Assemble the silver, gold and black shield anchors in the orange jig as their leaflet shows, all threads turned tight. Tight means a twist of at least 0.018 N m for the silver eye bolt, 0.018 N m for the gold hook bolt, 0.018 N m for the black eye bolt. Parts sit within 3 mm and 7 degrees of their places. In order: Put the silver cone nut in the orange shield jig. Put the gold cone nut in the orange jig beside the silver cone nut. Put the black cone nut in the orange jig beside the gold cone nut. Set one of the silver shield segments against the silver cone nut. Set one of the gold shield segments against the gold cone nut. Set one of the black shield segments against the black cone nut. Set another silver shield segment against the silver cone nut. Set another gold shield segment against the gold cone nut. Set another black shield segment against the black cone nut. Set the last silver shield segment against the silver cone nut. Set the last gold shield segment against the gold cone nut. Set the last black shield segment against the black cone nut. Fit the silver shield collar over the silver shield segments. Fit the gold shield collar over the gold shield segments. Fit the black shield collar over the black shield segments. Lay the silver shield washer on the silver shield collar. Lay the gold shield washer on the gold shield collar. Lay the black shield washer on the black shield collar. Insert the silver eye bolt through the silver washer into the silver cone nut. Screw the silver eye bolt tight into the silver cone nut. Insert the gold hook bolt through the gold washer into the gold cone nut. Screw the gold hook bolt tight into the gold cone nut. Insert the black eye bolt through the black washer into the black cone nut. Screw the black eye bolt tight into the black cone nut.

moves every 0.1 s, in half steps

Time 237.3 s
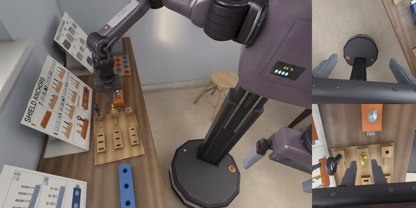C548 R458650387500600500597500525030e508542427 L574588279500600500408500539110e641476293

R501506480
R503504494
hold
hold
hold
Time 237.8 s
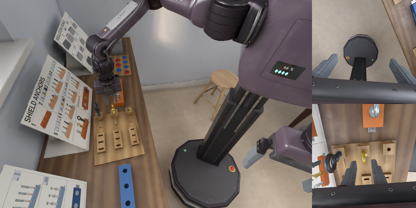C548 R458651385500600500597500526030e506542426 L574588279500600500408500539110e641476293

R502506500
R502514502
R502528502
R502538502
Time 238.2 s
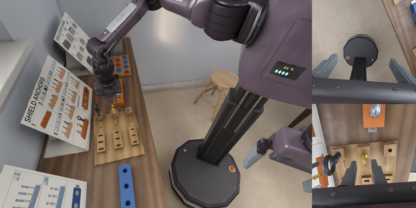C548 R458655385500600500597500526030e505543424 L574588279500600500408500539110e641476293

R502536502e486514486
R502526500
R504516501
R504506503500500502470
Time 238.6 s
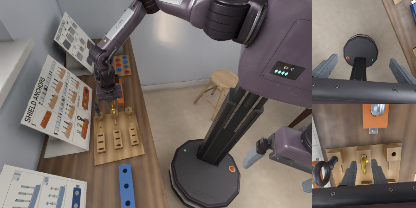C548 R458661385500600500597500526030e503544422 L574588279500600500408500539110e641476293

hold
hold
R502498500
hold
hold
